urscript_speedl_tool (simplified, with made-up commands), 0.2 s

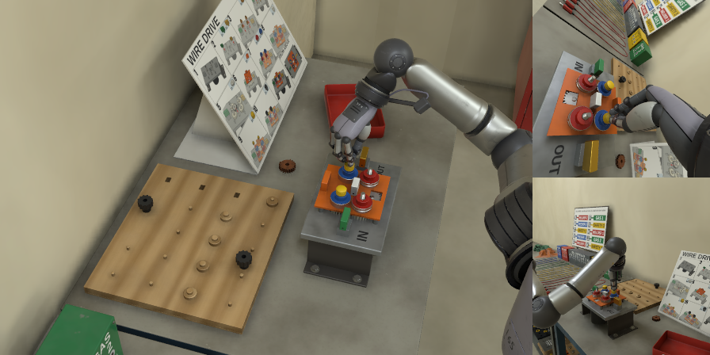R 160 922 995, 0 100 0, -78 0 -62, 0, tips 13 34 104, 20 43 106, 6 42 106, -8 34 55. Base. Camera 1075, 0 70 71, 100 -1 0

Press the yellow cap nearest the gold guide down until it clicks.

speedl(in_tool([0.002, 0.002, 0.019, 0.00, 0.00, 0.00]), a=5)
rq_move(255)
set_thumb([0.000, 0.009, 0.000])
set_index([-0.004, -0.010, -0.004])
set_middle([0.000, -0.006, -0.004])
set_ring([0.000, 0.000, 0.000])
set_base([0.000, 0.000, 0.00])
